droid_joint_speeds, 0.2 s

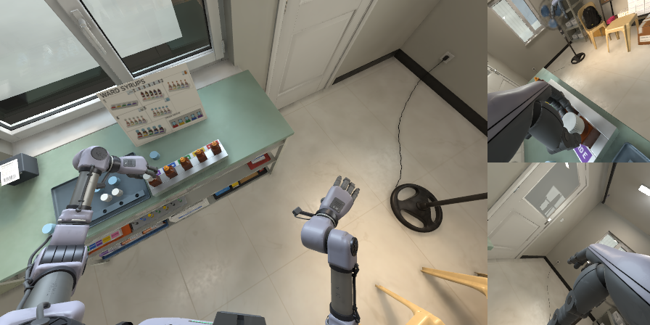R joints -26 7 135 139 58 -140, 390 -304 244, 37 -38 -85, 75 -42 51, 96, tips 15 -12 123, 26 105 124, 5 106 125, -16 106 122, -40 102 103. L joints 7 41 79 77 -83 -82, 412 453 133, -1 1 -100, -30 95 1, 38, tips 15 -21 125, 23 -73 125, 5 -74 125, -12 -43 56, -28 -40 51. Torso joints 609. Base. Camera 216 6 916, 36 4 -93, 10 -99 0

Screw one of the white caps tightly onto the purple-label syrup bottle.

[0.00, 0.00, 0.00, 0.00, 0.00, 0.00, 0.00, 0.000, 0.000, 0.000, 0.000, 0.000, 0.000, 0.000, 0.000, 0.000, 0.000, 0.000, 0.000, 0.000, 0.000, 0.000, -0.85, 0.25, 0.84, -0.34, 1.55, 2.09, 0.60, 0.000, 0.000, 0.000, 0.000, 0.000, 0.000, 0.000, 0.000, 0.000, 0.000, 0.001, 0.019, 0.005, 0.009, 0.021, 0.000, 0.000, 0.000, 0.00]
